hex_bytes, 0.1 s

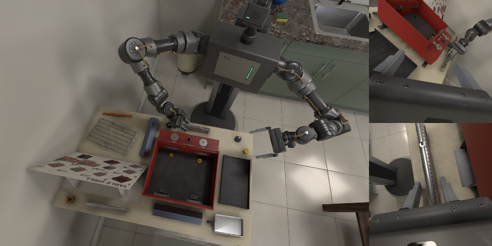R 57 998 468, 58 81 -11, -18 0 -98, 42. L 380 817 290, -92 37 -9, -22 -33 92, 110. Base. Camera 1027, 4 90 44, 100 -5 0

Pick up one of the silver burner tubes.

80A7F98038008008009EA800800800800800800000800800800
